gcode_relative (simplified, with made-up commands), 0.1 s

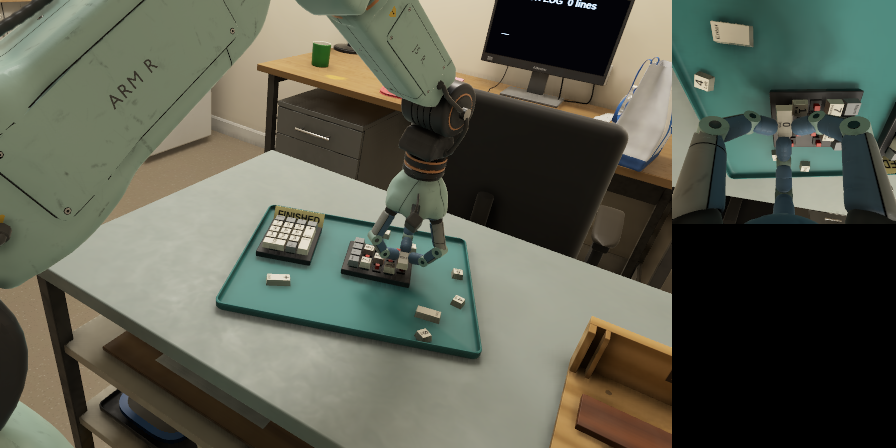R -154 -595 38, 0 -1 -100, 97 -25 0, 16, tips 0 -17 133, 15 9 133, -12 7 132. Base. Camera -318 62 468, 35 -79 -50, -88 -46 12

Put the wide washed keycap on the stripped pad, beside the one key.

G91 G1 X0.2 Y0.7 Z-1.4 A-0.5 B0.0 C-0.1 S12.3
